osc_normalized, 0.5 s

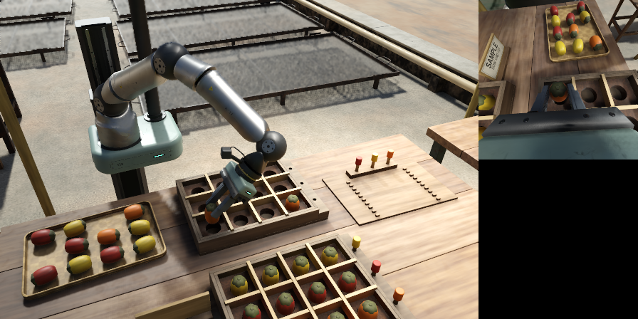R 594 181 106, -2 -71 -70, -100 3 0, 36. Base. Camera 1307 -20 802, -75 29 -59, 37 93 -1

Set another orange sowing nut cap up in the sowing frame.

[0.001, 0.002, -0.273, -0.007, 0.003, -0.001, 0.41, 0.000, 0.000, 0.000]
